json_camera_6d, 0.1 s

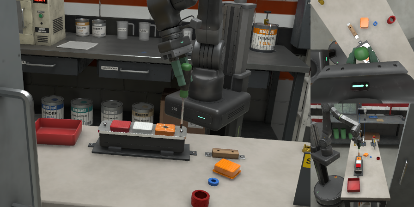R 86 -69 1052, 28 95 14, -54 28 -80, 32. Base. Camera 546, 5 -93 -36
{"arm": {"position": [0.086, -0.069, 1.052], "rotation": [0.794, -0.152, -0.588, -0.536, 0.279, -0.797], "gripper": 0.032}, "base": [0.000, 0.000, 0.000]}

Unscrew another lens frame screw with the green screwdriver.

{"arm": {"position": [0.087, -0.069, 1.052], "rotation": [0.492, -0.060, -0.868, -0.856, 0.148, -0.495], "gripper": 0.000}, "base": [0.000, 0.000, 0.000]}
